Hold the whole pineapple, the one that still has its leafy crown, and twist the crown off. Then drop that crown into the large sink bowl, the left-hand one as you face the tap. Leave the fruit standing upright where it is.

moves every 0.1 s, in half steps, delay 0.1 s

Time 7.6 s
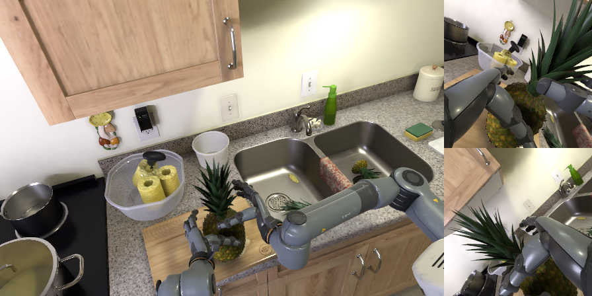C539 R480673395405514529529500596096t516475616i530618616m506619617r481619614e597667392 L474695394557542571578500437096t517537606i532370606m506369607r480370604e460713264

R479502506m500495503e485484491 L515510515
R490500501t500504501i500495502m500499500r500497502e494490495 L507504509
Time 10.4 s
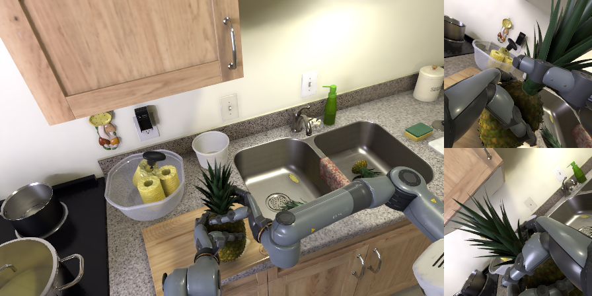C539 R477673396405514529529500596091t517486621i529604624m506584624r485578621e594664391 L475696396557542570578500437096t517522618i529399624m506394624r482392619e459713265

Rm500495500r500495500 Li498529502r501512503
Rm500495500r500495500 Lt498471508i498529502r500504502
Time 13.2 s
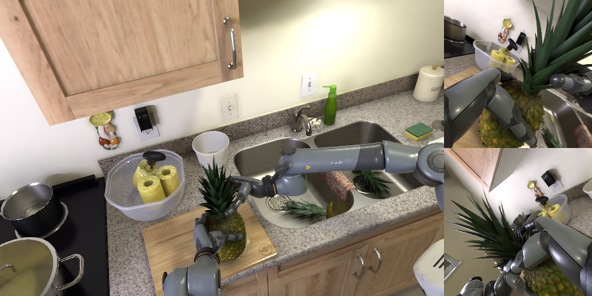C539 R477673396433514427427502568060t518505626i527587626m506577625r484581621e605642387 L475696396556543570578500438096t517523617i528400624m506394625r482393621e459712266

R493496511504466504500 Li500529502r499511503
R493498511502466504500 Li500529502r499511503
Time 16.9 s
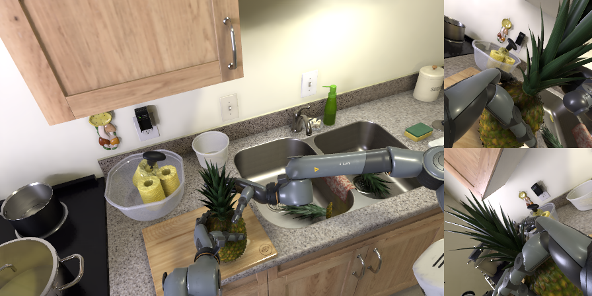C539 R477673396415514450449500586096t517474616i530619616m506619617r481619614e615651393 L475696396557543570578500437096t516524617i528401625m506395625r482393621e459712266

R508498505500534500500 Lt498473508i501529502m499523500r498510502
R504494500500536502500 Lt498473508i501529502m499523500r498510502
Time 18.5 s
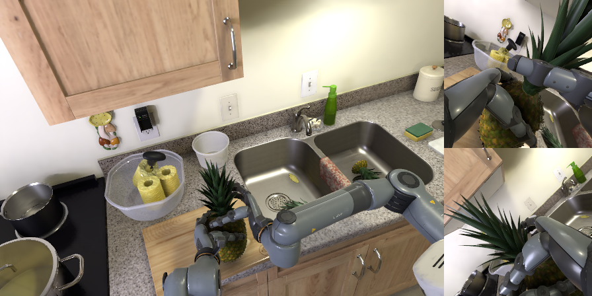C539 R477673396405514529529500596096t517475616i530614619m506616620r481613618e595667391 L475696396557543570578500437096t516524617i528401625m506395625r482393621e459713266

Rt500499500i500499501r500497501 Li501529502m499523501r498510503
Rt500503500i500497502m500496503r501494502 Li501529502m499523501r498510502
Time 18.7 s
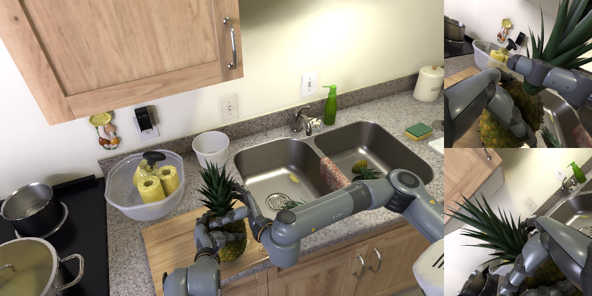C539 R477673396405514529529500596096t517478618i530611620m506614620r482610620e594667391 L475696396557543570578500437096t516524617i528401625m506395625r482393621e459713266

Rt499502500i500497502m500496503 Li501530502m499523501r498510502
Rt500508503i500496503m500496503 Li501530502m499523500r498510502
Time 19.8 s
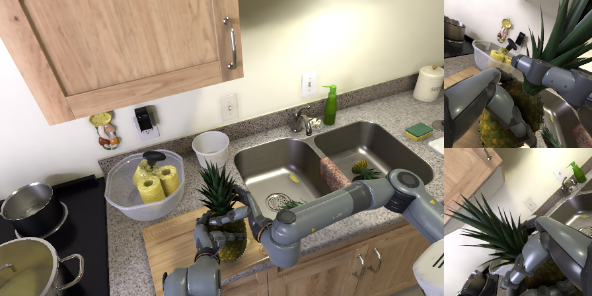C539 R477673396405514529529500596096t517483620i529609622m506598625r483593621e594667391 L475696396557543570578500437096t516524617i528401625m506395625r482393621e459713266

Rm500495500r500495500 Li501530502m499523501r498510502
Ri500499500m500496499r500495500 Li501530502m499523501r498510502
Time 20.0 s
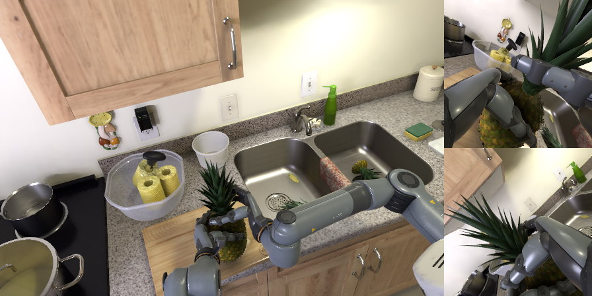C539 R477673396405514529529500596096t517483620i529610622m506595625r484590621e594667391 L475696396557543570578500437096t516524617i528401625m506395625r482393621e459713266

Rm500496499r500495500 Li501529502m499523500r498510502
Rm500495500r500495500 Li501529502m499523500r498509503
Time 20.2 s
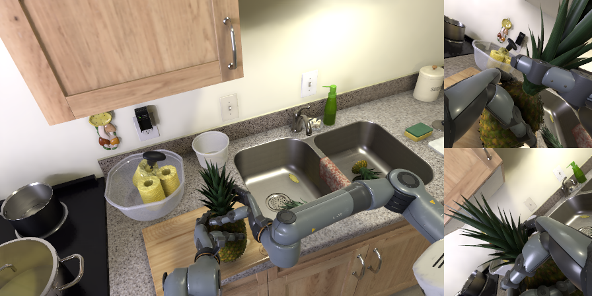C539 R477673396405514529529500596096t517483620i529609622m506592624r484587621e594667391 L475696396557543570578500437096t516524617i528401625m506395625r482393621e459713266

Rm500495501r500495500 Li501530502m499523500r498510503
Rm500495500r500495500 Li501530502m499523501r498510503
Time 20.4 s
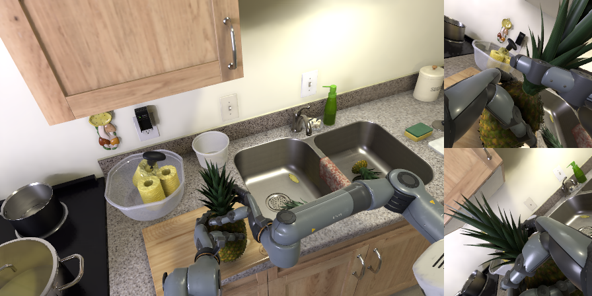C539 R477673396405514529529500596096t517483620i529609622m506589625r484584621e594667391 L475696396557543570578500437096t516524617i528401625m506395625r482393621e459713266

Rm500495500r500495500 Li501530502m499523501r498510502
Rm500495500r500495500 Li501529502m499523500r498510502
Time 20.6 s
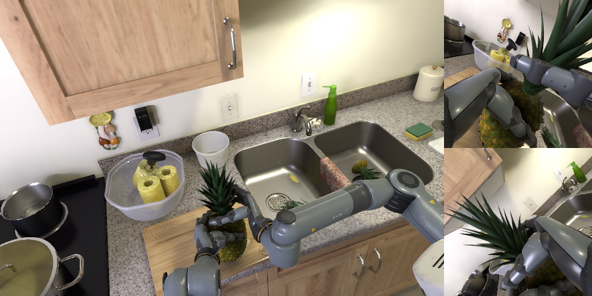C539 R477673396405514529529500596096t517483620i529609622m506586625r484581621e594667391 L475696396557543570578500437096t516524617i528401625m506395625r482393621e459713266

Rm500495500r500495500 Li501529502m499523500r498510502
Rm500495500r500495500 Li501530502m499523500r498510502
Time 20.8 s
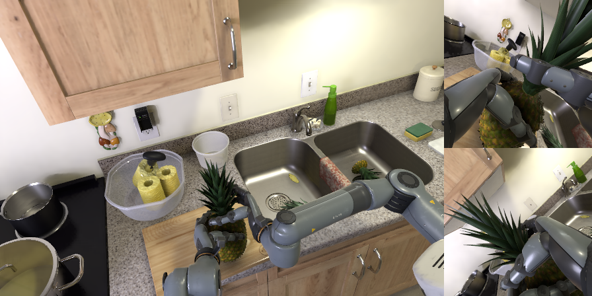C539 R477673396405514529529500596096t517483620i529609622m506583625r485578621e594667391 L475696396557543570578500437096t516524617i528401625m506395625r482393621e459713266

Rm500495500r500495500 Li501530502m499523500r498510502
Rm500495500r500495500 Li501530502m499523500r498510502
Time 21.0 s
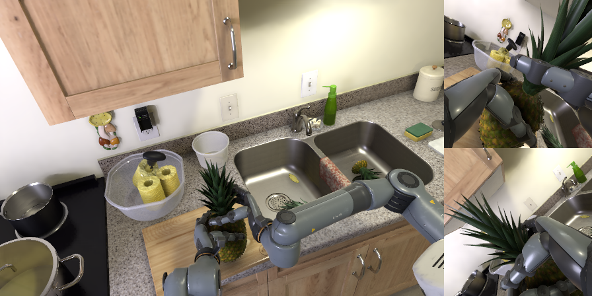C539 R477673396405514529529500596095t517483620i529609622m506580625r485575621e594667391 L475696396557543570578500437096t516524617i528401625m506395625r482393621e459713266

Rm500495500r500495500 Li501529502m499523501r498509502
Rt500505502i500498501m500499500r499515500 Li501529502m499523501r498509503
Rt500513503i500494502m500497499 Li501529502m499523500r498510503
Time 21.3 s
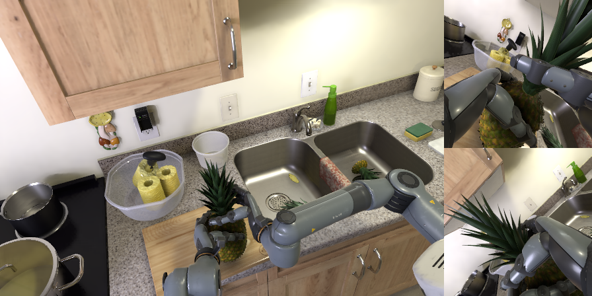C539 R477673396405514529529500596094t517483620i529609622m506578625r485572621e594667391 L475696396557543570578500437096t516524617i528401625m506395625r482393621e459713266

Rt500520504i499490503m500496498 Li501530502m499523500r498510503
R500500502500496500500t500519504i499490503m500494498e508494503 Li501530502m499523500r498510502
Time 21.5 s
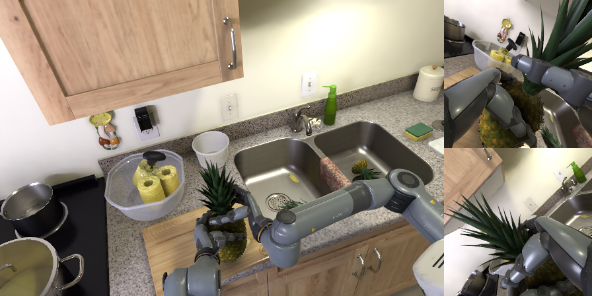C539 R477673396405514529529500596089t517488621i529606623m506579625r484586621e594667391 L475696396557543570578500437096t516524617i528400625m506395625r482393622e459713266

R500500504500488500500t499518504i499486504m500485497r500499500e523488508 Li501530502m499523500r498510502
R501500508500478500500t498519504i499486504r501494500 Lt497473508i501530502m499523501r498510502
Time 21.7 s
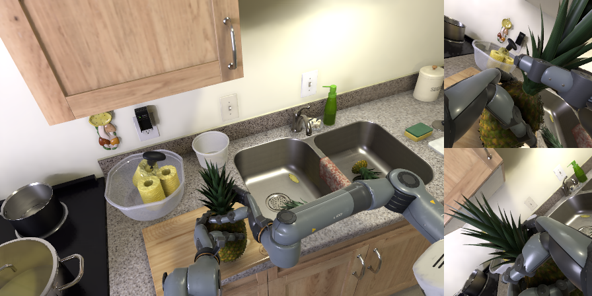C539 R476673396405514528528500596085t518491622i529604623m506580624r484588621e595667392 L475696396557543570578500437096t517523617i528400625m506395625r482393622e459712266

R499500508502470498500i499488504 Li501530502m499523501r498510502
R499500506502468498500t498523505i500491503m500488498 Li501530502m499523500r498509502
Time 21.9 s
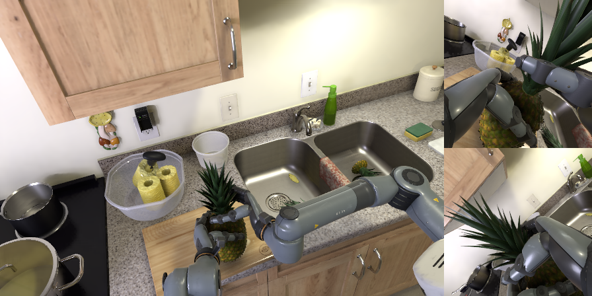C539 R477673396402513517518501598082t519490622i528600625m506576625r484585621e601666394 L475696396557543570578500437096t516524617i528400625m506395625r482393621e459712265

R498502502502464500500t499517502i500491501m500491498r500496500 Li501530502m499523500r498509502
R498500502502462500500 Li501529502m499523500r498509502
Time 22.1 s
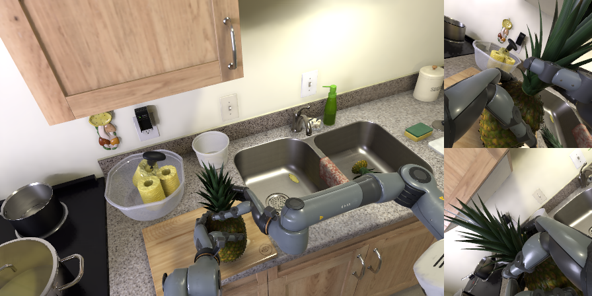C539 R477673396401514506506501600073t518498625i528600626m506574625r484583621e606667396 L475696396557543571578500437096t516524617i528401625m506395625r482393621e459713265

R498500504502462498500t499516502i499487502 Li501529501m499523500r498509502
R498500504502462498500i499490501 Li501529501m499523500r498509502
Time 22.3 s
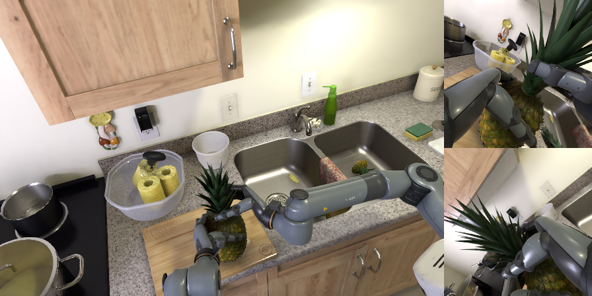C539 R476673396401514492492501600072t518497625i528598626m506573625r484580621e611668397 L475696396557542571578500437096t516524617i528401625m506395625r482393621e460713265

R498500502502464498500 Li501529501m499523500r498510502
R498502502502464500500 Li501529502m499523500r498509502
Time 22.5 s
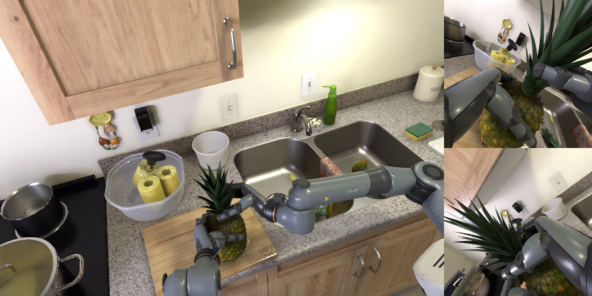C539 R476673396403514481481501598072t518496624i528598626m506572625r484580621e613667397 L475696396557542571578500437096t516524617i528401625m506395625r482393621e460713265

R498502502502462500500e515456493 Li501529502m499523500r498509502
R498502502502462498500 Li501529502m499523500r498509502
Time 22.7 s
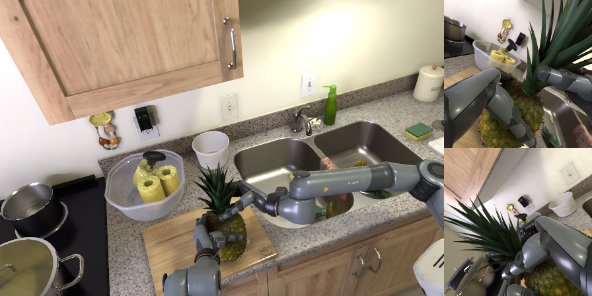C539 R476673396407513465465501594072t519496625i528598626m506572625r484580621e617663397 L475696396557542571578501437096t515524617i528401625m506395625r482393621e460713265

R494502499502462500500 Li501529501m499523500r497510503
R494498501502464500500 Lt499473508i501529501m499523500r497510503
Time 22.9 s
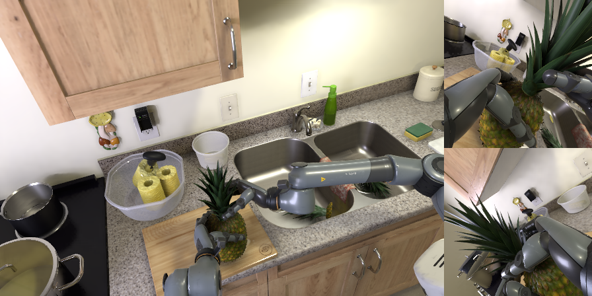C539 R477673396413514452452501588072t519497625i528598626m506572625r484580621e615653394 L476696396557542571578501437096t515524617i528401625m506395625r482393621e460713265

R496498504502466500500 Li500529501m499523500r497509502
R495498506502464500500 Lt499473508i501529502m499523500r497510502
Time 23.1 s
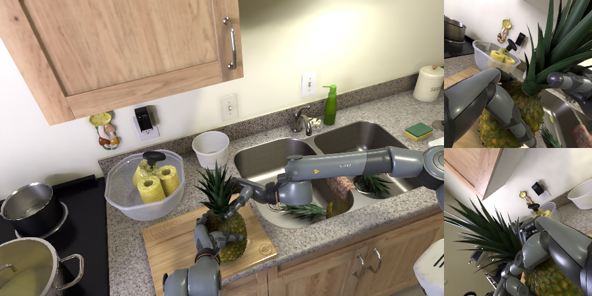C539 R476673396420513441440500580071t518497625i528595627m506572625r484580621e611644389 L476696396557542571578501437096t516524617i528401625m506395625r482393621e459713265

R497500508502464500500t501518502i500493500 Lt498473508i500529502m499523500r497510502
R497496506502464500500t503517502i500497500 Li500529502m499523501r497510502
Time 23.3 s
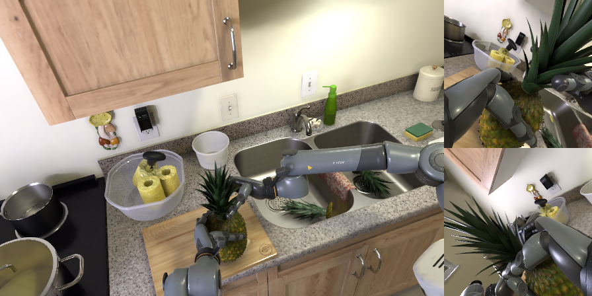C539 R476673396427513433432500574069t517497625i528593627m506572625r484580621e608642388 L476696396557543570578500437096t517523618i528401624m506395625r482393621e459712266

R496498504500466500500 Li500530502m499523501r497510502
R496498504500466500500 Li500530502m499523500r498509502
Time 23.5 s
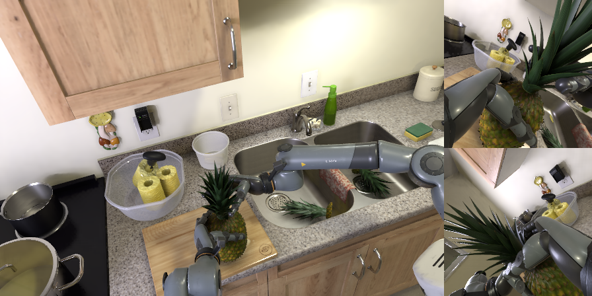C539 R476673396440514421421500561069t517497625i528592627m506572625r484580621e600644386 L476696396557543570578500437096t517524617i528400625m506395625r482393621e459712265

R496500504500468500500 Li500530502m499523500r498510503
R498500502500472500500 Li500530502m499523500r498510503
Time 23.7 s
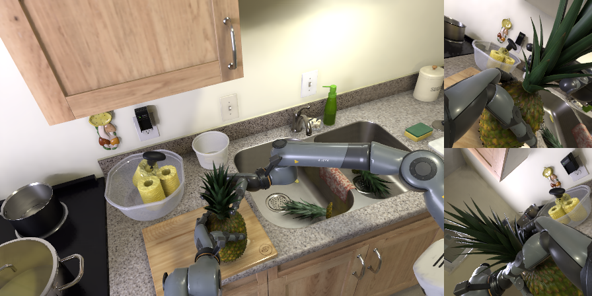C539 R476673396450514414413500550069t518497625i528592627m506572625r484580621e595648385 L476696396557543570578500437096t517524617i528401625m506395625r482393621e459712265

R498500502500476500500 Li500529502m499523500r498510503
R498494502500484500500 Li500529502m499523500r498510502
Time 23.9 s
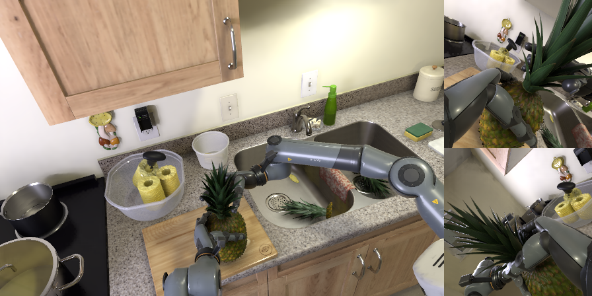C539 R477673396460514410409500541069t518497625i528592627m506572625r484580621e590652385 L476696396557543570578500437096t517524617i528401625m506395625r482393621e459712265

R498488500 Li500530502m499523500r498510502
R500486500 Li501530502m499523500r498510502
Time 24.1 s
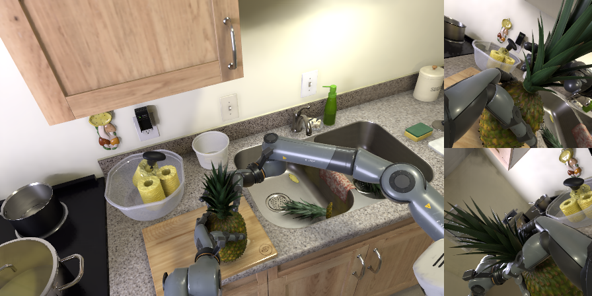C539 R476672396464514408407500536069t518497625i528592627m506572625r484580621e588653384 L475696396557543570578500437096t517524617i528401625m506395625r482393621e459712265

Rt503518502 Li501529502m499523500r498509502
Li501530502m499523500r498509502
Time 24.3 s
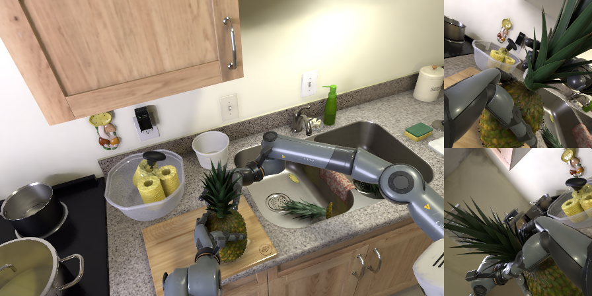C539 R476671396464514408407500536069t518497625i528592627m506572625r484580621e588652384 L476696396557543570578500437096t517524617i528401625m506395625r482393621e459712265

Li501530502m499523500r498509502
Li501530502m499523500r498509502
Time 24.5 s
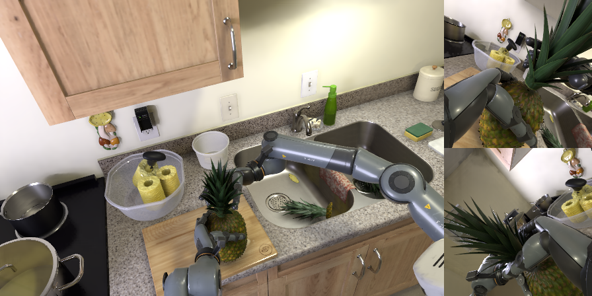C539 R476671396464514408407500536069t518497625i528592627m506571625r484580621e588652384 L476696396557543570578500437096t517524617i528401625m506395625r482393621e459712265

R508492505500502500500 Li501529502m499523500r498509502
R519478514500510500500 Li501529502m499523500r498510502
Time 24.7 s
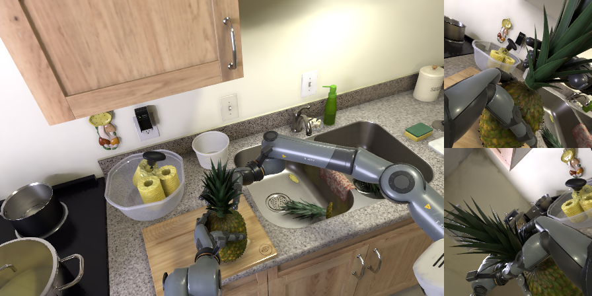C539 R477670396463514408407500537069t518497625i528592627m506571625r484580621e589651384 L475696396557543570578500437096t517524617i528401625m506395625r482393621e459712265

R531474529500518500500 Lt498487505i501515502m499512501r499505501
R542482544500522500500 Lt499500500i500501500m500500501r500500501
